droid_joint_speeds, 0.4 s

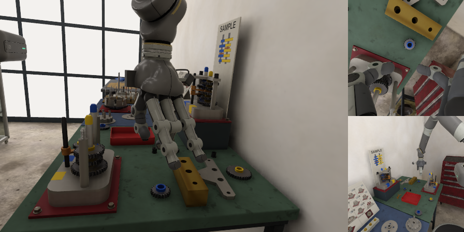R joints 20 42 -19 109 12 37 14, 482 -302 129, 0 -2 -100, 24 -97 2, 46, tips 0 -37 161, 30 121 160, 0 33 161, -30 123 158. Torso joints 886. Base. Camera 356 -711 300, 37 89 -25, 93 -37 8

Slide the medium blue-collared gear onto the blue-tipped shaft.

[-0.05, 0.42, -0.04, -0.26, 0.30, -0.12, 0.45, 0.67, 0.000, 0.000, 0.000, 0.000, 0.000, 0.002, 0.000, 0.000, 0.000, 0.000, 0.000, 0.000, 0.000, 0.000, 0.000, 0.000]
